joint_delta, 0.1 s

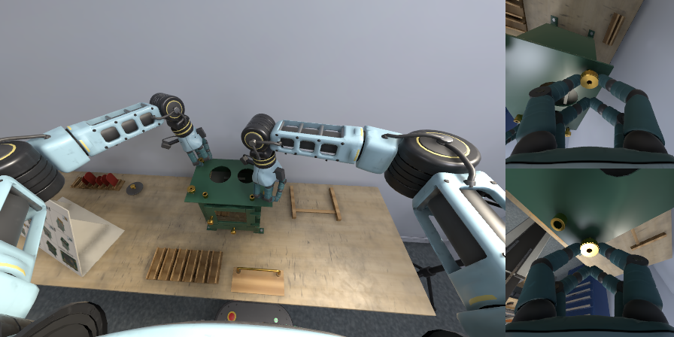R joints 86 13 -96 86 -89 97 -73, 430 -35 302, -15 -21 -97, 83 -56 0, 17, tips 19 -17 130, 19 17 131, -19 6 127, -19 -5 127. L joints 82 44 -89 79 -85 73 50, 569 205 302, 7 -25 -97, 96 29 0, 18, tips 19 16 130, 19 -17 130, -19 -5 127, -19 6 126. Torso joints 846. Base. Camera 133 7 782, 64 4 -77, 6 -100 0

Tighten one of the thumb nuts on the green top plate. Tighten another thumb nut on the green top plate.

R478526529491547476814485t500512496i500480492m500494497r500506497 L496452515415546591114485t500486495i500522491m500509496r500491495 B500500500
